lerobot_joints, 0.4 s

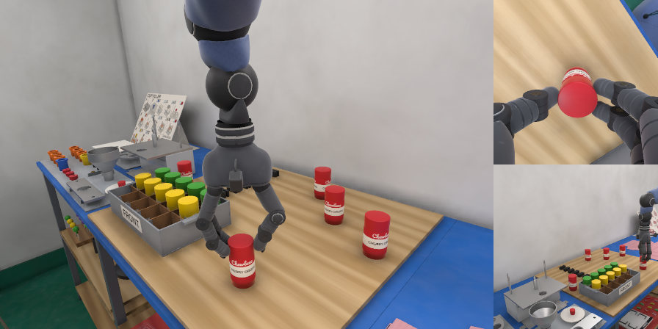R joints 118 46 -122 129 -69 8 24, 590 -240 97, 0 0 -100, -82 57 0, 38, tips 0 -31 177, 15 30 178, -15 30 178. Torso joints 621. Base. Camera 373 -635 388, 49 81 -32, 85 -53 -5
{"j1.pos": 117.8, "j2.pos": 45.6, "j3.pos": -122.2, "j4.pos": 129.3, "j5.pos": -69.4, "j6.pos": 7.5, "j7.pos": 24.1, "grip.pos": 25, "thumb_x.pos": 0.0, "thumb_y.pos": -30.5, "thumb_z.pos": 176.5, "index_x.pos": 15.2, "index_y.pos": 29.8, "index_z.pos": 178.3, "middle_x.pos": -15.2, "middle_y.pos": 30.2, "middle_z.pos": 178.2, "t1.pos": 621.3, "forward.pos": 0.0, "left.pos": 0.0, "turn_left.pos": 0.0}

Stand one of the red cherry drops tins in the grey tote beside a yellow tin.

{"j1.pos": 119.8, "j2.pos": 42.7, "j3.pos": -120.5, "j4.pos": 131.1, "j5.pos": -69.3, "j6.pos": 10.1, "j7.pos": 28.9, "grip.pos": 14, "thumb_x.pos": 0.0, "thumb_y.pos": -15.6, "thumb_z.pos": 172.4, "index_x.pos": 15.2, "index_y.pos": 17.4, "index_z.pos": 175.2, "middle_x.pos": -15.2, "middle_y.pos": 19.5, "middle_z.pos": 175.4, "t1.pos": 622.7, "forward.pos": 0.0, "left.pos": 0.0, "turn_left.pos": 0.0}
